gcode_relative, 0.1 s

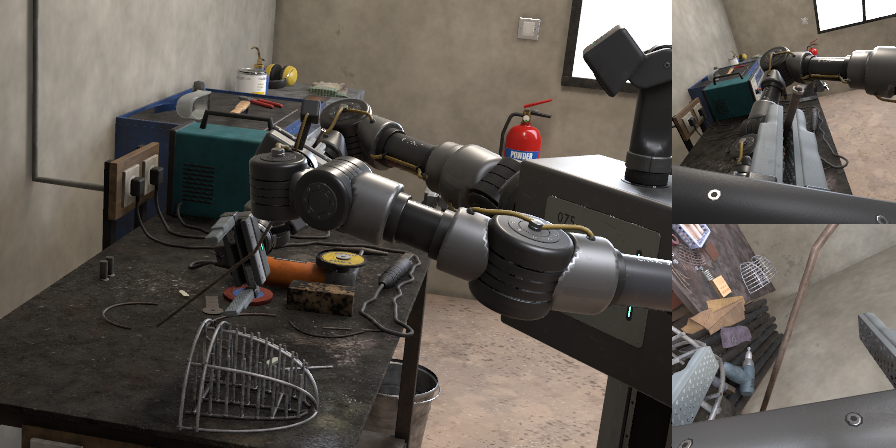R 538 -356 211, 74 66 -15, 28 -10 95, 110. L 467 -244 426, -70 -72 4, -66 62 -43, 4. Camera 1280 993 728, -55 -79 -27, -83 55 8

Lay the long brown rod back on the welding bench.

T1 G91 G1 X1.2 Y-0.3 Z-1.2 A-2.8 B-2.6 C0.3 S109.8
T2 G91 G1 X0.0 Y0.0 Z0.0 A0.0 B0.0 C0.0 S0.0
